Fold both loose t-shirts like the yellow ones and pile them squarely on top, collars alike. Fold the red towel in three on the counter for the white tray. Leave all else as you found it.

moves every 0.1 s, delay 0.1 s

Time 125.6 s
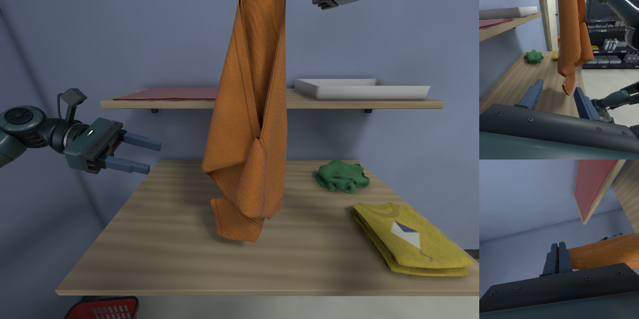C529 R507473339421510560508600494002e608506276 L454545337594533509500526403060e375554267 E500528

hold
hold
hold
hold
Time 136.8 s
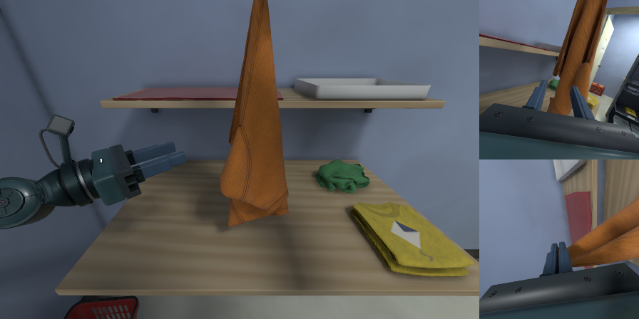C529 R510473347495533594502594467002e578478266 L470538330580495560560500420045e367542250 E500528

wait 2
L502500502500500500497
L504501505
L507502508500501500500
L509503510500502500500e506496516
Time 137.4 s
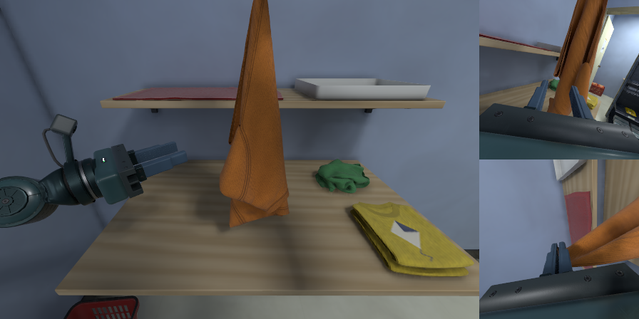C529 R510473347495533594502594467002e578478266 L471538331580495560560500420042e368541252 E500528

L511504512500502500500e507496519
L513503514500502501497e509499522
L514503514
L514503514500501500500
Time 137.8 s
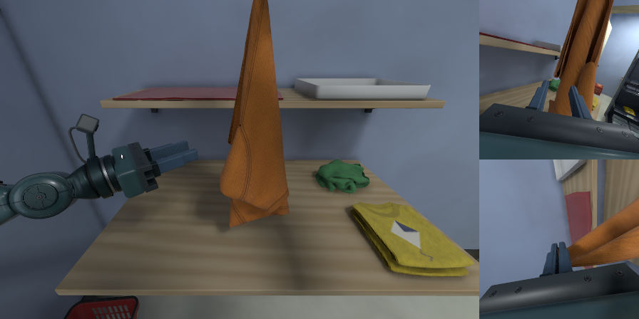C529 R510473347495533594502594467002e578478266 L476540336582495557557500418039e371540260 E500528

L514502513500501500500
L514502513500501500500
L514501513500501500500
L514502513
